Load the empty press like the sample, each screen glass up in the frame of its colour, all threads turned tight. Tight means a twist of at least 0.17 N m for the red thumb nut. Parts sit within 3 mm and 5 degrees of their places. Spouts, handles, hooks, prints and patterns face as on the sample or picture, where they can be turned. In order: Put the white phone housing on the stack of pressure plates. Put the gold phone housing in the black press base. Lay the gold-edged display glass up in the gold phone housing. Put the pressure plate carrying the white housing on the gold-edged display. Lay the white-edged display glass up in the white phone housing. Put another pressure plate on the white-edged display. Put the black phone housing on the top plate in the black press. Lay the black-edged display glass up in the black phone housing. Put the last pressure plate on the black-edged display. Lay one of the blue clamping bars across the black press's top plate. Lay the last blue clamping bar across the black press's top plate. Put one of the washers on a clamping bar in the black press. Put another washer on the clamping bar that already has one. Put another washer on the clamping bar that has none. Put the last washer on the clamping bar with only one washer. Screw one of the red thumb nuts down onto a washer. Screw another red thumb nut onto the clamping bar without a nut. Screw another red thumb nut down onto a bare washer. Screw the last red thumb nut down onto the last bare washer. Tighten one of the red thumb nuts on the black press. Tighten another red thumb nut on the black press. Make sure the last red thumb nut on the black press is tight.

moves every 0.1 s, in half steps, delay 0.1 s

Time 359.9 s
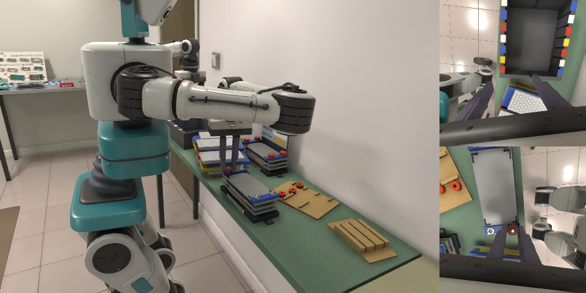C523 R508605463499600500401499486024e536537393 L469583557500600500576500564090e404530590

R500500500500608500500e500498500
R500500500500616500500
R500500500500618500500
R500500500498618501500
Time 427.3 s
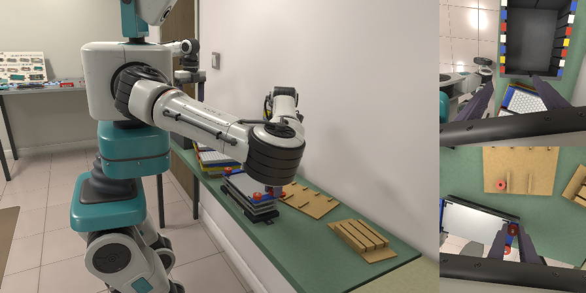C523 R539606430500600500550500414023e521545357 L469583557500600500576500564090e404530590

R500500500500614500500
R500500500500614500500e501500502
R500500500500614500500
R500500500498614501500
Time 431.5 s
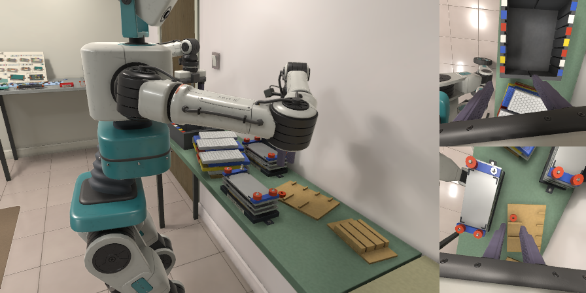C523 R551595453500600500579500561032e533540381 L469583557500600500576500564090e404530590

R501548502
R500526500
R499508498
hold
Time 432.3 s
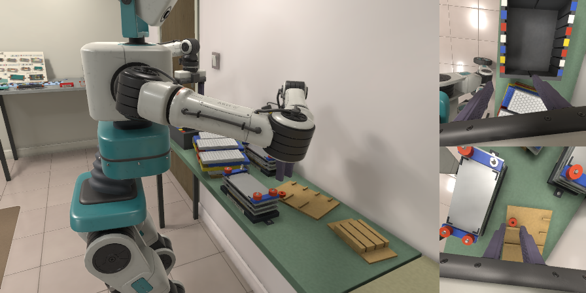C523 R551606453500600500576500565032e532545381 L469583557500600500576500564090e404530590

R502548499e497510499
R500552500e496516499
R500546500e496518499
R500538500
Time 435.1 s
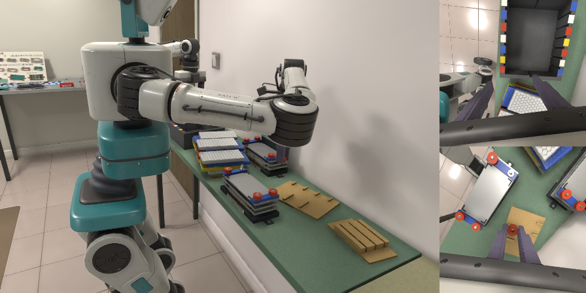C523 R548591455500600500554500584023e534538382 L469583557500600500576500564090e404530590

R458500521500408500500
R458502521501406502500
R458502521501406502500
R458502521500406500500
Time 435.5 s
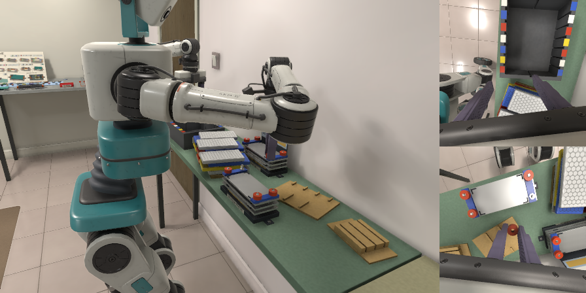C523 R539590459500600500487500599023e534538386 L469583557500600500576500564090e404530590

R458500519500406500500
R458500521501406502500
R458500521501406502500
R458500521500406500500
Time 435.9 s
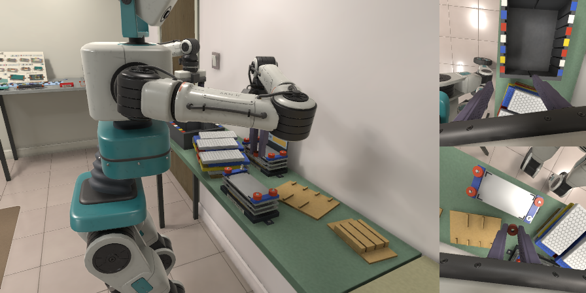C523 R530591464500600500426500567023e535538390 L469583557500600500576500564090e404530590

R460500521502408499500e503486522
R467500516502426499500e503468516
R478500509500448500500
R489500504501474502500
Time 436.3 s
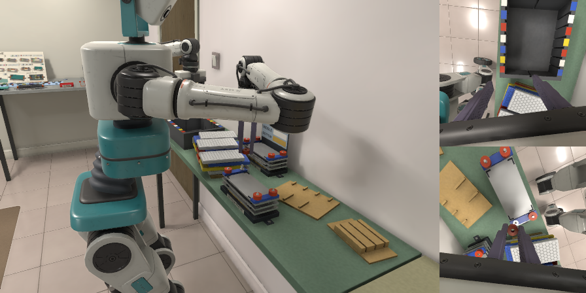C523 R521591468500600500400500508023e536535395 L469583557500600500576500564090e404530590

R497500503501492502500
hold
hold
R500522500499500498500
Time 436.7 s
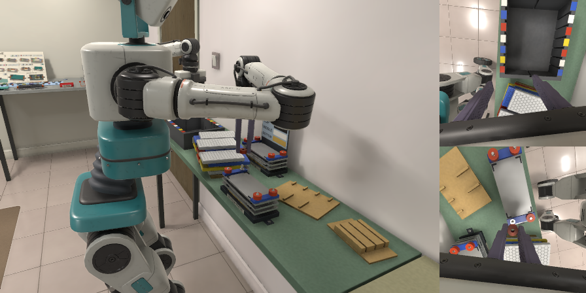C523 R520591469499600500400499496023e536534396 L469583557500600500576500564090e404530590

R500544500
R498550501
R500542500
R500530500
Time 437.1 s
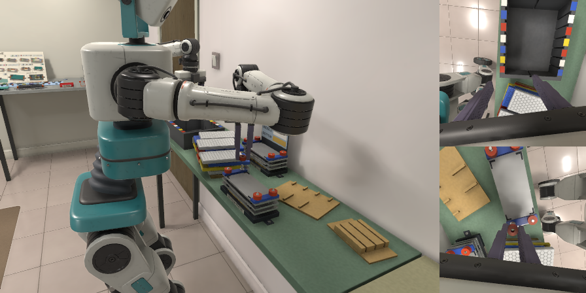C523 R520598469500600500400500496023e536538396 L469583557500600500576500564090e404530590

R500518500
R500510500
hold
hold
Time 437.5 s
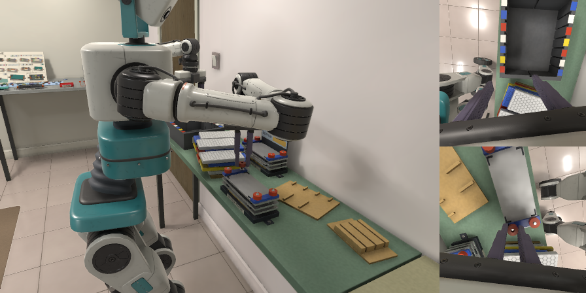C523 R520603469500600500400500496023e535540395 L469583557500600500576500564090e404530590

hold
R500504500
R500508500
R500510500
R501508502500506500500
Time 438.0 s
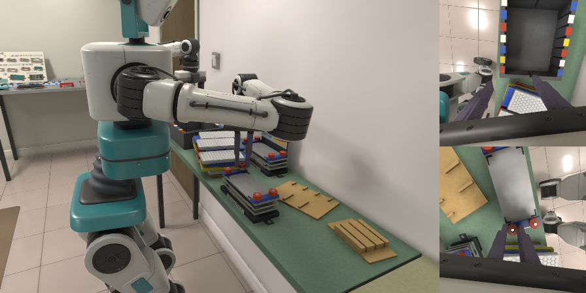C523 R520604469500600500400500496023e535541395 L469583557500600500576500564090e404530590

R500506500500532500500
R500502500500564500500
R500502500500592500500
R500502500500610500500
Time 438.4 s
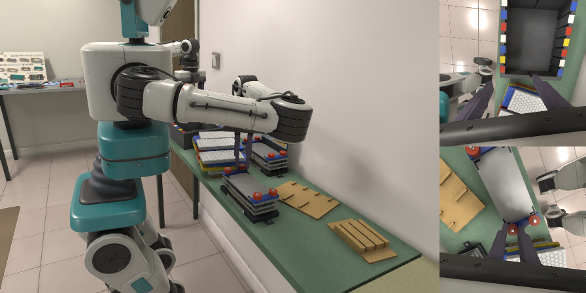C523 R520605469500600500402500520023e535542395 L469583557500600500576500564090e404530590

R500504500500616500500
R500504500500616500500
R500502500500616500500
R500502500498618501500
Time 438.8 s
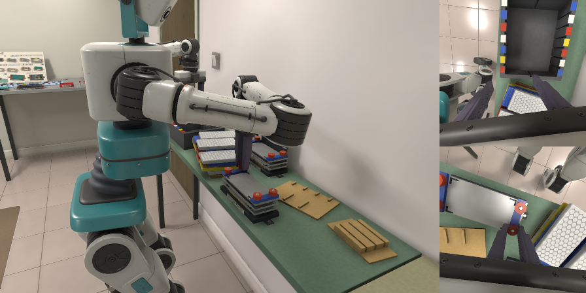C523 R520605469500600500450500586023e535544395 L469583557500600500576500564090e404530590

R501502502500618500500
R501502502500616500500
R501502502500616500500
R501502502500618500500
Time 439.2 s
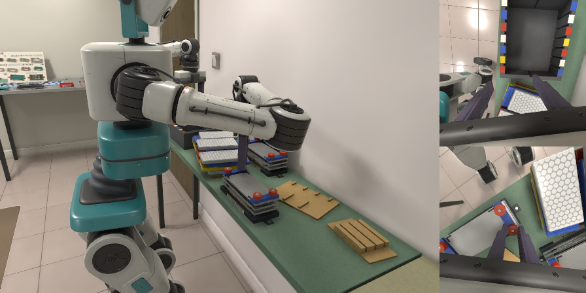C523 R520605469499600500534500594023e535546395 L469583557500600500576500564090e404530590

R501502502500618500500
R501504502500618500500
R501504502500618500500
R501504502500616500500
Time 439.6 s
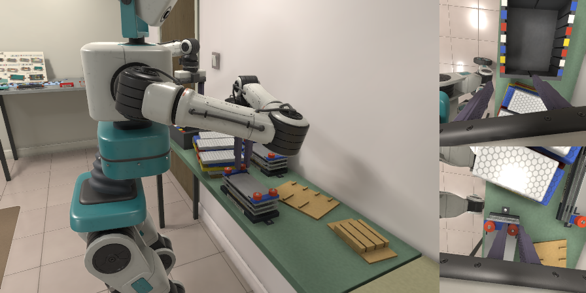C523 R520605469500600500594500533023e534549395 L469583557500600500576500564090e404530590

R501504502500616500500e499502498
R501504502500618500500e502488499
R501504502500618500500
R501502502500618500500
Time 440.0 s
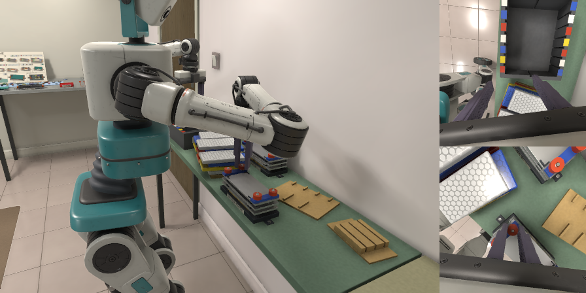C523 R520605469500600501586500449023e534549395 L469583557500600500576500564090e404530590

R501502502500616500500
R501502502500616500500e501496504
R501502502500618500500e504486499
R501502502500618500500
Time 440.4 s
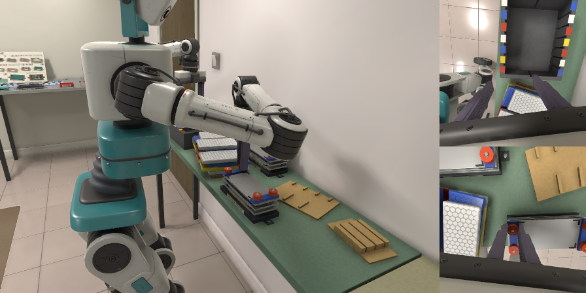C523 R520605469500600501516501401023e534550395 L469583557500600500576500564090e404530590

R501504502500618500500
R501504502500614500510
R500504500500600500507
R500504500500580500500
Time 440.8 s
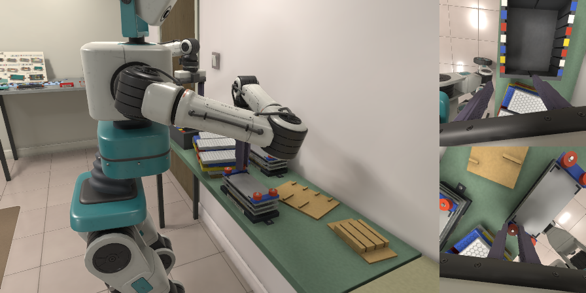C523 R520605469501600500434501425023e533551396 L469583557500600500576500564090e404530590

hold
R500502500500500500500
R501500502500464500500
R500500500500434500500
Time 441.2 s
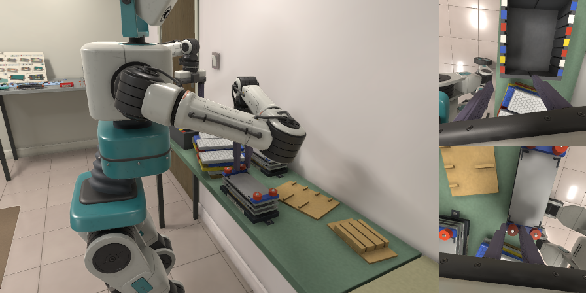C523 R520605469500600500413500450030e533553396 L469583557500600500576500564090e404530590

R500500500500408500500
R500498500500392500500
R500498500500386500500
R500500500500384500500
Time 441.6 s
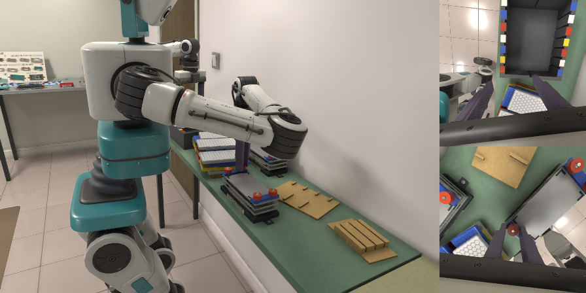C523 R520605469500600500460500408030e534550396 L469583557500600500576500564090e404530590

R500500500500384500500
R500500500500384500500
R500500500501384502500
R500500500501384502500
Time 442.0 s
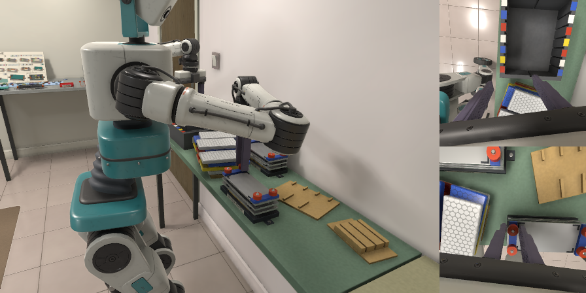C523 R520605469500600500544500410030e534547395 L469583557500600500576500564090e404530590

R500500500500384500500
R500500500500384500500
R500500500501384502500
R500500500501384502500
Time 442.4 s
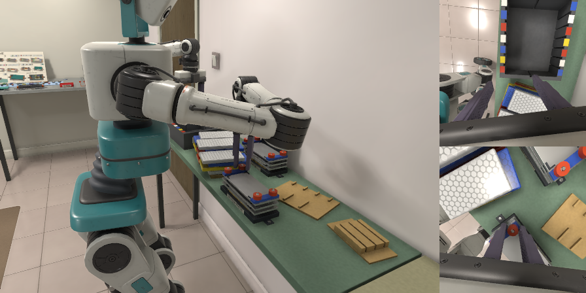C523 R520605469500600500597500476030e535545395 L469583557500600500576500564090e404530590

R500500500502384499500
R500500500502384499500
R500500500500384500500
R500500500500384500500
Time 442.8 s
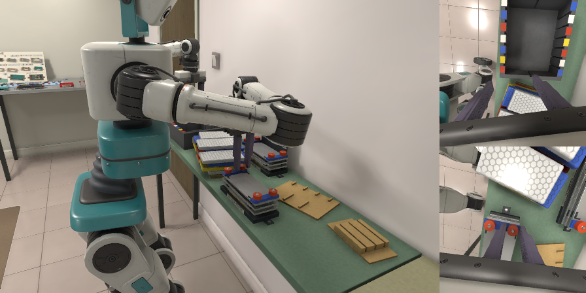C523 R520605469499600500581500559030e535543395 L469583557500600500576500564090e404530590

R500498500500384500500
R500498500500384500500
R500500500500384500500
R500500500500384500500
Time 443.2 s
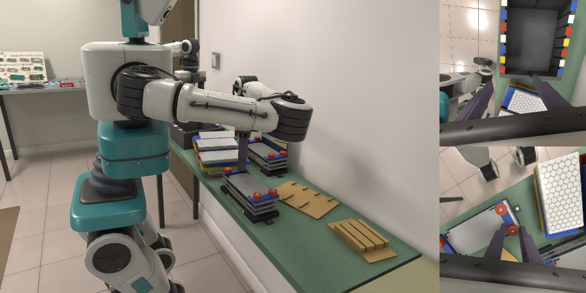C523 R520605469500600500507500600030e535541395 L469583557500600500576500564090e404530590

R500500500500384500500
R500500500500384500500
R500500500500384500500
R500500500500386500500
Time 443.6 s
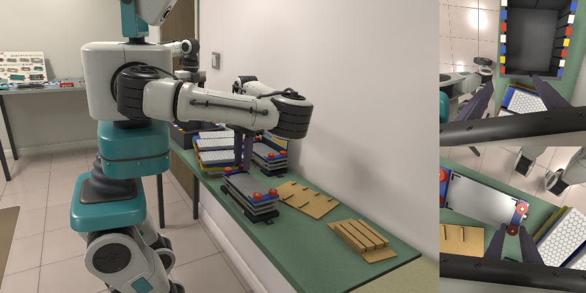C523 R520605469500600500428500569030e535540395 L469583557500600500576500564090e404530590

R500500500500400500500
R500500500500420500490
R500500500500450500500
R500500500500478500500
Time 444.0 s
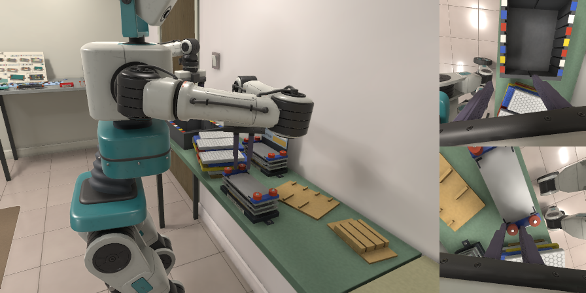C523 R520605469500600500400500503030e536539395 L469583557500600500576500564090e404530590

R500500500500494500500
R500500500500498500493
hold
hold
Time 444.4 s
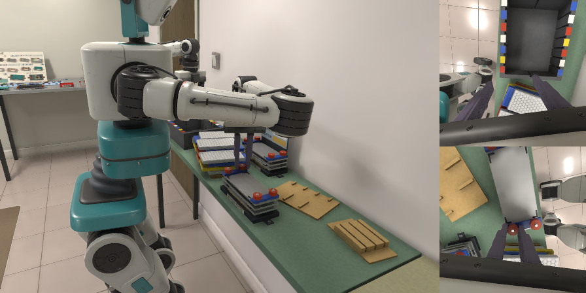C523 R520605469500600500400500492024e536538395 L469583557500600500576500564090e404530590

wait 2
R500500500500534500500e501492502
R500500500500568500500
R500500500500594500500
R500500500500608500500
